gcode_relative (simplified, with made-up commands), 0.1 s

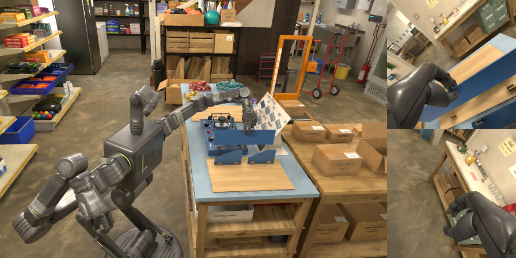R 203 -463 243, 0 0 -100, 94 -34 0, 26, tips 15 26 125, 24 67 125, 6 68 125, -10 40 66, -21 39 60. L 459 449 201, 8 -14 -99, -48 87 -16, 0, tips 15 -38 124, 24 -52 125, 6 -53 125, -10 -42 58, -22 -40 53. Base. Camera 705 -914 962, -34 80 -49, 91 41 3

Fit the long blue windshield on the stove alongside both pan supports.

T1 G91 G1 X0.2 Y-0.3 Z-0.2 A0.0 B0.0 C0.0 S26.0
T2 G91 G1 X-4.8 Y12.2 Z20.3 A0.0 B-0.1 C1.0 S0.0
